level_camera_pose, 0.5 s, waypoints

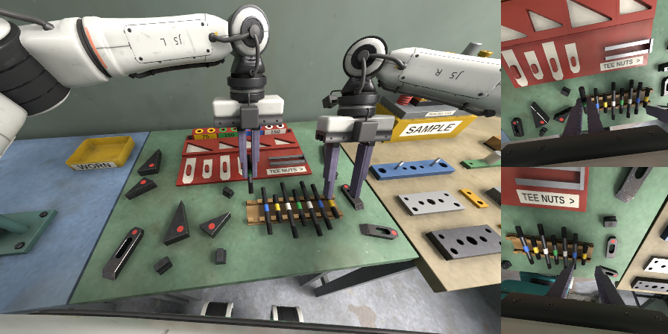R 207 321 214, 2 88 -48, 100 0 5, 51. L -2 305 262, 2 97 -25, 100 0 8, 11. Base. Head 3 48. Camera 394, 0 74 67, 100 0 0
R552580303502588452600500505051 L499576316502597475600500508011 B500500500 E500500

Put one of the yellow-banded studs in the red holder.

R551585305504582443600501508018 L492571343496592538600500510000 E499500
